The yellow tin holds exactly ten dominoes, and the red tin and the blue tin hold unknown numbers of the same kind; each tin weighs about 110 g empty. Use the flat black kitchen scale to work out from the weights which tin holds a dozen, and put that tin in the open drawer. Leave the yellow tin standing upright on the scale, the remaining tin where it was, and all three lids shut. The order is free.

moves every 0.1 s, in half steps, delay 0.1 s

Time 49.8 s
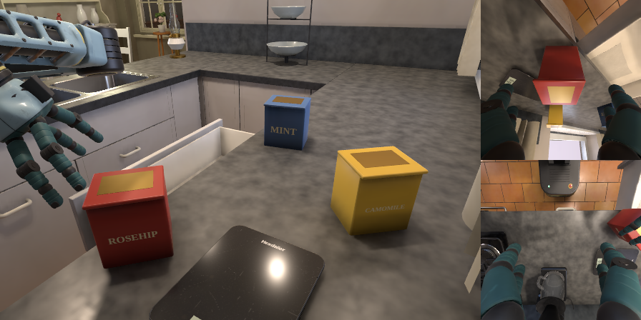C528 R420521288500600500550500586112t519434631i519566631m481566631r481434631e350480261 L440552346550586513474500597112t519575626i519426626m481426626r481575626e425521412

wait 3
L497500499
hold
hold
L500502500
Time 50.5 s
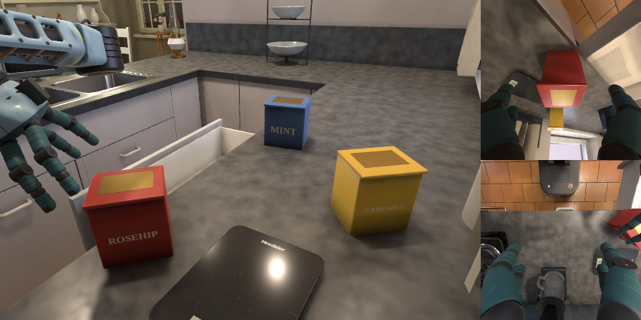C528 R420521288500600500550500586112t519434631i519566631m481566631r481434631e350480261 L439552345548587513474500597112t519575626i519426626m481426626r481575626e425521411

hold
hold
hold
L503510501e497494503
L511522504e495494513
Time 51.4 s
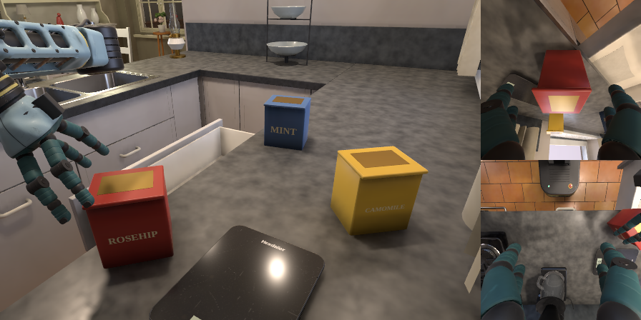C528 R420521288500600500550500586112t519434631i519566631m481566631r481434631e350481261 L444560346548587513474500597112t519575626i519426626m481426626r481575626e424523415

L526554509t500494502i500508503m500508503r500493503
L518538505t500497501i500503501m500503501r500497502
L510522502t500494503i500509504m500509504r500492504
Lt500503499i500497499m500497499r500502499
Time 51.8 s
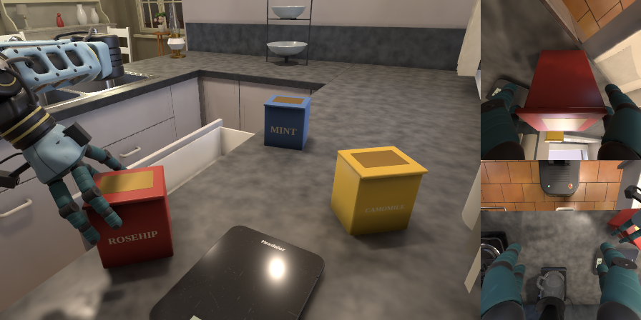C528 R421521288500600500550500586112t519434631i519566631m481566631r481434631e350481261 L448568348548587513474500597112t519570628i519430628m481430628r481571628e423525417

Lt500496502i500508503m500507503r500492503
Lt500497502i500510502m500510502r500497502
Lt500490503i500510502m500509502r500491502
Lt500503499i500513501m500514501r500486501
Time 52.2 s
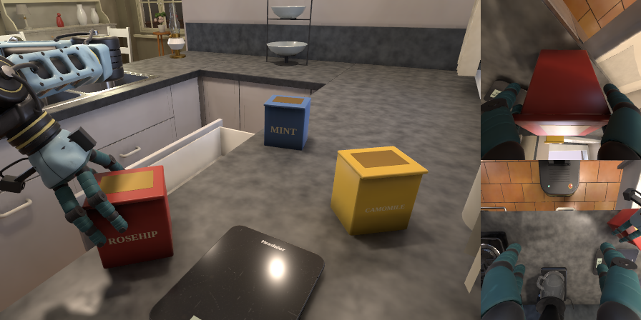C528 R420521288500600500550500586112t519434631i519566631m481566631r481434631e350481261 L449570348548587513474500597112t519568630i519436631m481435630r481566630e423525417

Li500512500m500499500
Lt500495502i500504501m500504501r500497501
Lt500480505i500509502m500514503r500490504
Lt500472506i500519503m500532503r500477505
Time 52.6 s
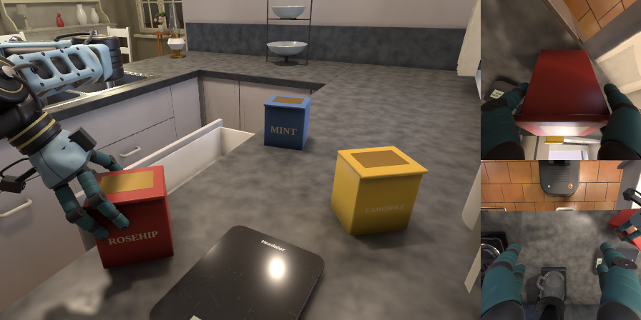C528 R421521288500600500550500586112t519434631i519566631m481566631r481434631e350481261 L449570348548587513474500597102t519565631i519447632m481441631r481558631e423525417

Lt500477503i500527501m500536501r500469503
Lt500483502m500534501r500469502
hold
Li500523500
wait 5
L496498500
hold
hold
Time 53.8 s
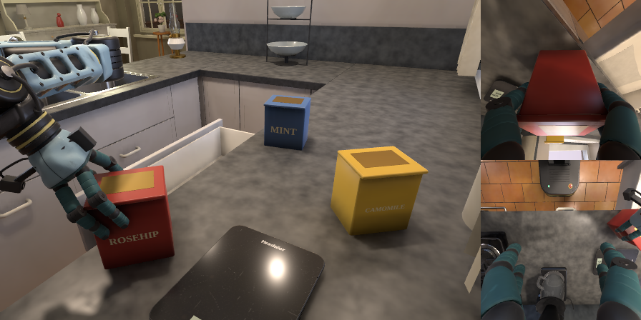C528 R421521288500600500550500586112t519434631i519566631m481566631r481434631e350481261 L449570348548587513475500597086t519555633i519452633m481444631r481555633e423525417

L497478499
L499458498
L512436493499502498500
L529428487500504500500
L557440475500510500500
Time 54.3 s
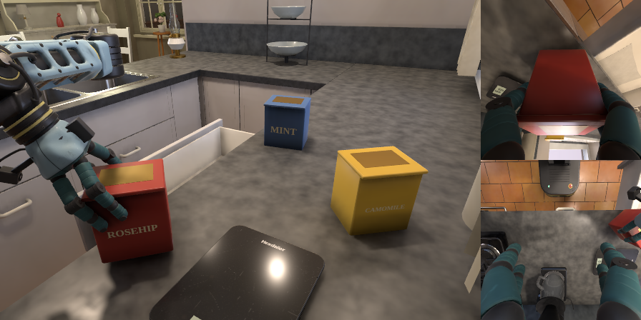C528 R421521288500600500550500586112t519434631i519566631m481566631r481434631e350481261 L450563347548587512475500597086t519555633i519452633m481444631r481555633e423523416

L586458462500514500500
L616474450499520498500t500485502m500534502r500471502e517488453
L636480441499524498500e520488441
L645480437498526496500e521486432
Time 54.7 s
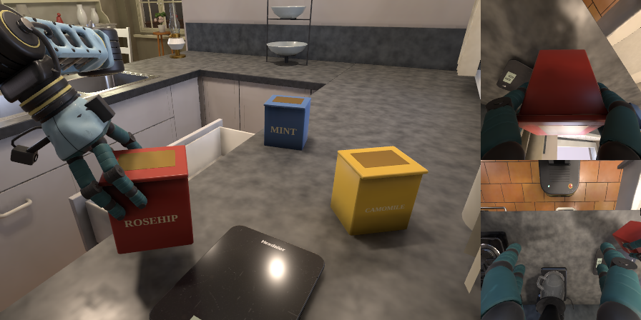C528 R421521288500600500550500586112t519434631i519566631m481566631r481434631e350481261 L465557341548587509483500599086t519555633i519452633m481444631r481555633e426521410

L644480440500528496500
L629488446499524494500
L605498456499520494500
L572516469498514494500
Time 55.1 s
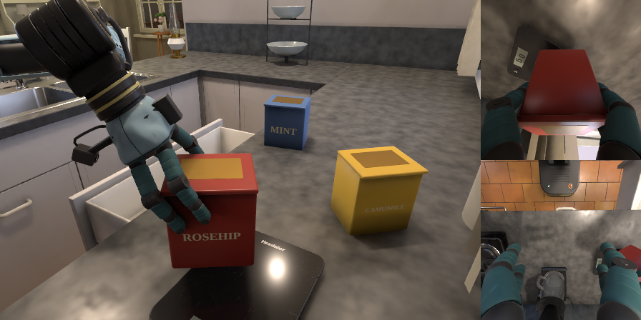C528 R421521288500600500550500586112t519434631i519566631m481566631r481434631e350480260 L486555333548588503495499600086t519555633i519452633m481444631r481555633e428520401

L542528482498510496500
L518524492
L505514496
hold
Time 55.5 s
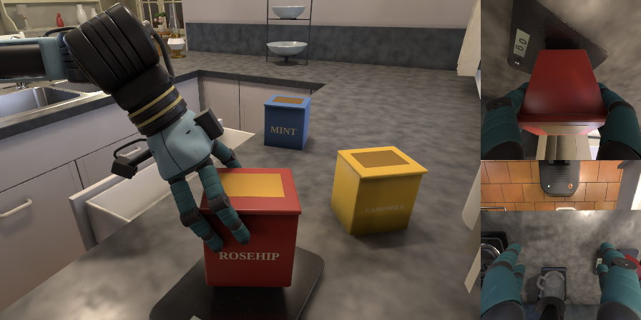C528 R421521288500600500550500586112t519434631i519566631m481566631r481434631e350480260 L496559329549587499502500600086t519555633i519452633m481444631r481555633e429521395

hold
hold
Lt499486502m500535501
L497504499
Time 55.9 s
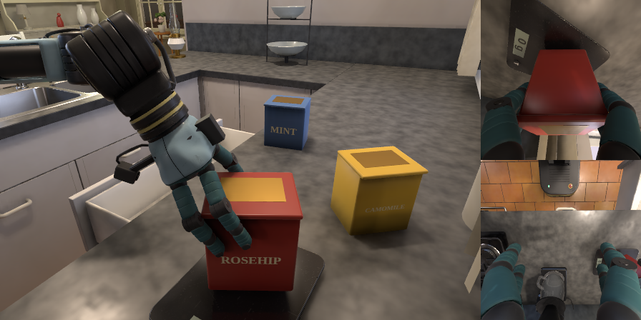C528 R421521288500600500550500586112t519434631i519566631m481566631r481434631e350480260 L496560329550587499502500600086t519555633i519452633m481444631r481555633e429522395

L497518499
L496528500
L496530500
L496524500t500493501i500511500m500518502r500486502
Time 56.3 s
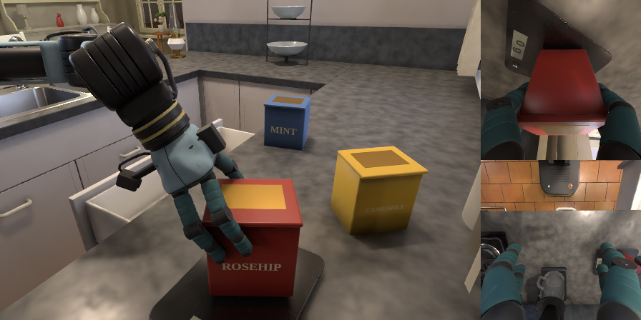C528 R421521288500600500550500586112t519434631i519566631m481566631r481434631e350480260 L496564329550587499502500600086t518555633i519452633m481444631r481555633e429523395

Lt501500500i500499500m500499500r500499500
Lt500502500i500498500m500498500r500502500
Lt500504501i500496501m500496501r500503501
Lt500511498i500484499m500490499r500511498
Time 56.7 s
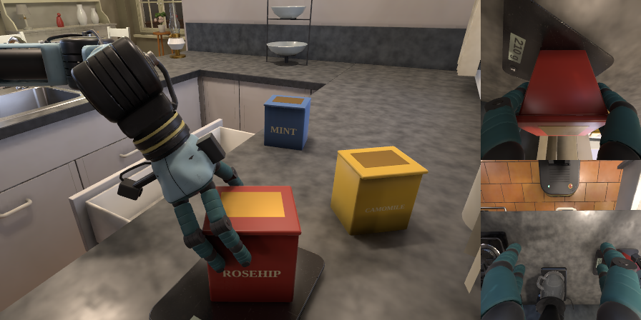C528 R420521288500600500550500586112t519434631i519566631m481566631r481434631e350480260 L496565329550587499502500600093t519559632i519449633m481439631r481559632e429524395

Lt500518493i500475493m500484495r500517494
Lt500518491i500474490m500485494r500518492
Lt500511494i500479490m500491496r500509496
Lt500500499i500494497m500499499r500502499
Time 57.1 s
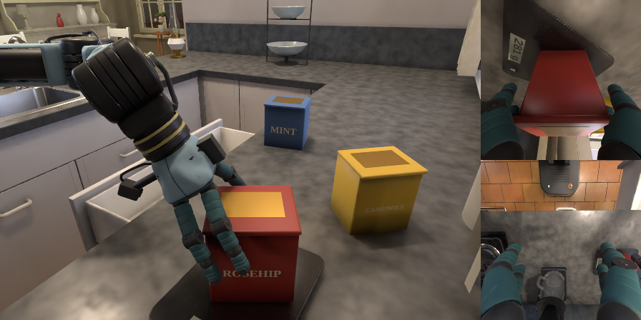C528 R421521288500600500550500586112t519434631i519566631m481566631r481434631e350481261 L496566329550587499502500600112t519578625i519423625m481424626r481576626e429524395

Lt500496502i500503501r500498501
Lm500503501
Li500505502
Li500502501r500499500
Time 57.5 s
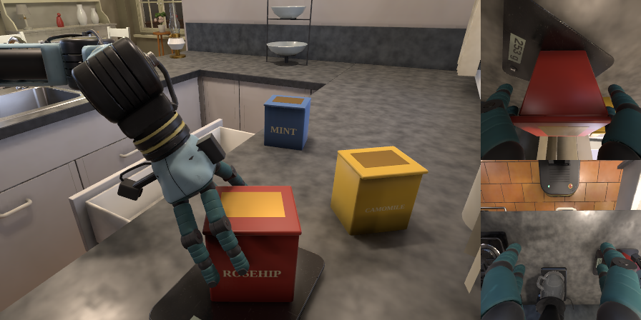C528 R420521288500600500550500586112t519434631i519566631m481566631r481434631e350480261 L496565329550587499502500600112t519574627i519426626m481426627r481574627e429524395

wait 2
Lt500488504i500512504m500512504r500487504
Li500513504r500488504
hold
Lt500488502i500511502m500512502r500489502
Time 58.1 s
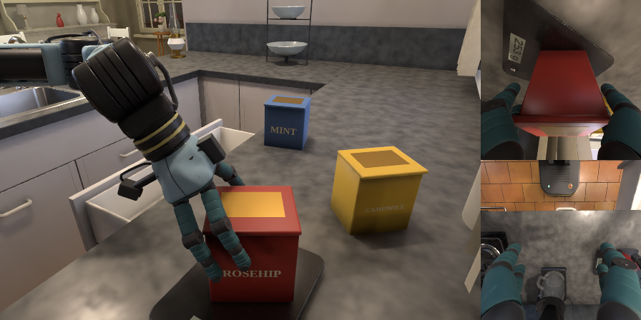C528 R421521288500600500550500586112t519434631i519566631m481566631r481434631e350480261 L496565329550587499502500600110t519563630i519437630m481436630r481563630e429524395

Lt500486501i500514501m500502501r500486501
Lt500487500i500513500r500487500
Lt500499500i500505501m500509502r500495501
Lt500493502i500512503m500529504r500486503
